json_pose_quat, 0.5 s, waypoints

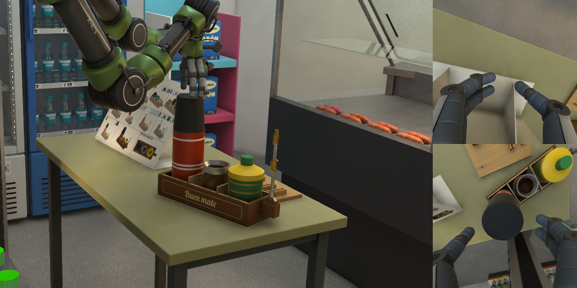R 414 229 310, 0 0 -100, 22 -98 0, 96, tips 0 -57 145, 12 56 147, -12 56 147. L 475 683 175, 0 0 -100, 61 -80 0, 29, tips 0 24 146, 12 -22 146, -12 -23 147. Base. Camera 250 -1530 666, 13 95 -28, 99 -12 5
{"right": {"position": [0.414, 0.229, 0.310], "rotation": [0.002, 0.994, 0.108, 0.001], "gripper": 0.096, "thumb": [0.000, -0.057, 0.145], "index": [0.012, 0.056, 0.147], "middle": [-0.012, 0.056, 0.147]}, "left": {"position": [0.475, 0.683, 0.175], "rotation": [0.001, -0.947, -0.320, 0.000], "gripper": 0.029, "thumb": [0.000, 0.024, 0.146], "index": [0.012, -0.022, 0.146], "middle": [-0.012, -0.023, 0.147]}, "base": [0.000, 0.000, 0.000]}

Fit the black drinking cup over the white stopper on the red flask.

{"right": {"position": [0.295, 0.229, 0.317], "rotation": [0.003, 0.994, 0.109, 0.000]}, "left": {"gripper": 0.030, "thumb": [0.000, 0.024, 0.145]}}
